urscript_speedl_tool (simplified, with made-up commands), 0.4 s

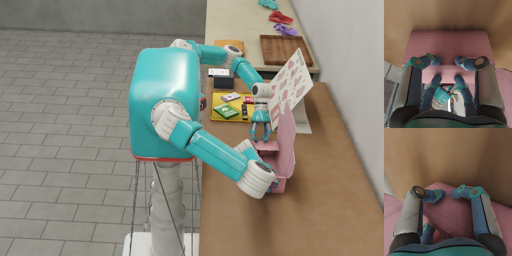R 344 1139 1275, 58 82 2, -60 40 69, 12, tips 0 -14 119, 15 0 119, 0 11 117, -10 0 119. L 320 1083 1508, -1 84 -55, 72 39 58, 37, tips 0 25 123, 25 0 123, 0 -25 123, -25 0 123. Base. Camera 1174, 1 56 83, 100 -2 0

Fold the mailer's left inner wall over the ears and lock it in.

right: speedl(in_tool([0.000, 0.000, 0.000, 0.00, 0.00, 0.00]), a=5)
right: rq_move(255)
right: set_thumb([0.000, 0.000, 0.000])
right: set_index([0.000, 0.000, 0.000])
right: set_middle([0.000, 0.000, 0.000])
right: set_ring([0.000, 0.000, 0.000])
left: speedl(in_tool([0.017, 0.018, 0.035, -0.11, 0.09, 0.01]), a=5)
left: rq_move(178)
left: set_thumb([0.000, 0.000, 0.000])
left: set_index([0.000, 0.000, 0.000])
left: set_middle([0.000, -0.003, 0.001])
left: set_ring([0.000, 0.000, 0.000])
set_base([0.000, 0.000, 0.000])
